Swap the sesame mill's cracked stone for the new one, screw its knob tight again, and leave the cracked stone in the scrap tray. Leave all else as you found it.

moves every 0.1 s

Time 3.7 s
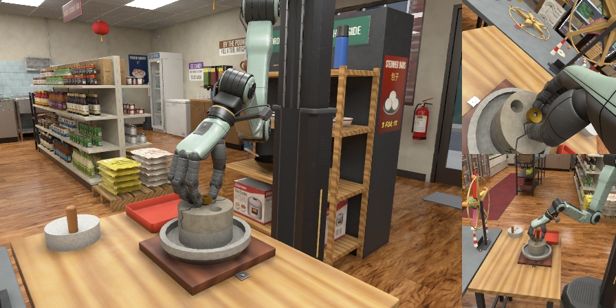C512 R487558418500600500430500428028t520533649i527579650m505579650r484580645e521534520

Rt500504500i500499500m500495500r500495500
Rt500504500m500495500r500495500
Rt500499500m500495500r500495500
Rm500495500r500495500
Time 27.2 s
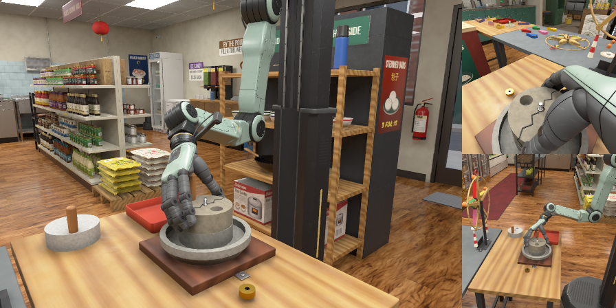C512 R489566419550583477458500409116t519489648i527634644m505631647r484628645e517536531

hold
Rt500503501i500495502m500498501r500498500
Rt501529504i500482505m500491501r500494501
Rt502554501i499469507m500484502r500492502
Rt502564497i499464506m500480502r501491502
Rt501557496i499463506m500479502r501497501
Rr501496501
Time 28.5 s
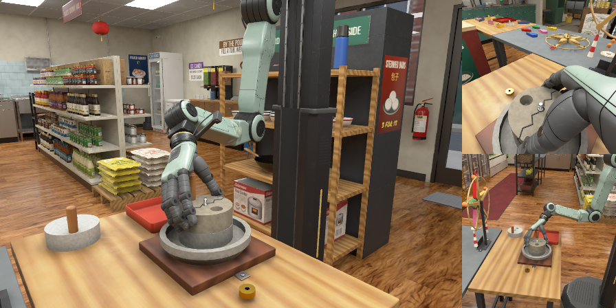C512 R489566419551583477458501409114t520498650i527631645m505630647r483626645e517536531

R500484499
R500475499t502556496r502488503
R499469500
R498464501
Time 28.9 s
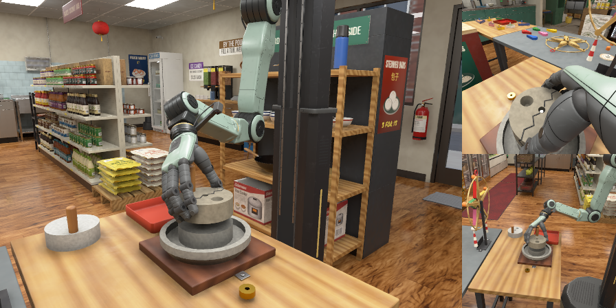C512 R490559419551583477458501409114t516497649i527630646m505630647r483627645e516536530

R498467501t505557496r502490502
R498472500
R499482500
R500491501499500500500
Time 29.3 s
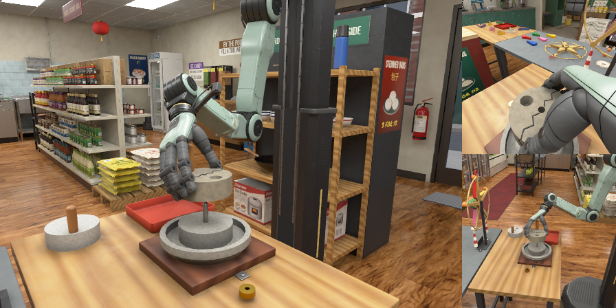C512 R489548418551583477457501410114t517497650i527630646m505630647r483627645e514535527

hold
R500496501
hold
Rt505557496r501490502
R497497505
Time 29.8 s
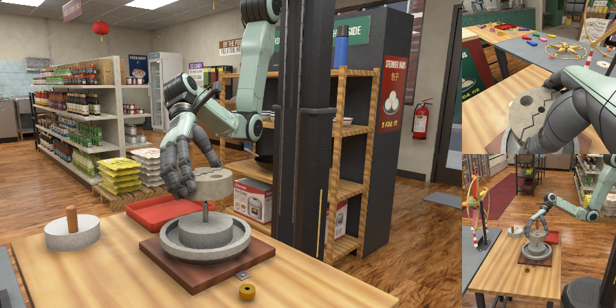C512 R489548418551583476457500410114t518497650i527630646m505630647r483626645e514535527

R492498516500499501500
R487500529500498501500
R482501538500498500500
R480501543500498500500
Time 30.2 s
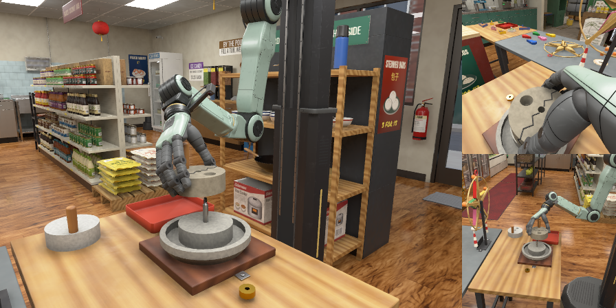C512 R484550429551583478459500409114t519497650i527630645m505630647r483626646e515536532

R479502545501497501500
R479502544501497501500
R479502544501497500500
R480502545501497500500
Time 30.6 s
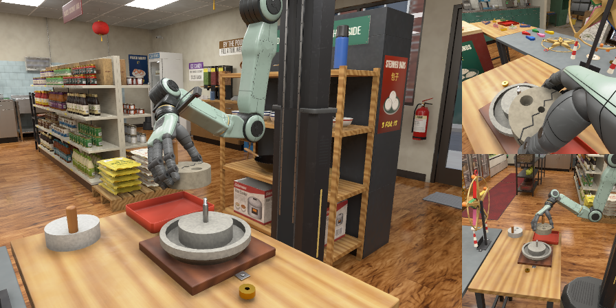C512 R475552448552583480463501407114t519497650i526630645m505630647r483626646e517537538

R480502545501497501500
R480503544501497501500
R479506543501497500500
R482514538501497500500
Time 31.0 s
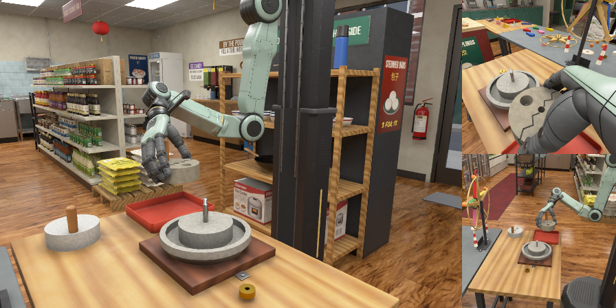C512 R466555467552583482466501406114t519497650i526630645m505630647r483626646e516537541

R488528526501497501500
R494537514
R498535505501498500500
R500525501
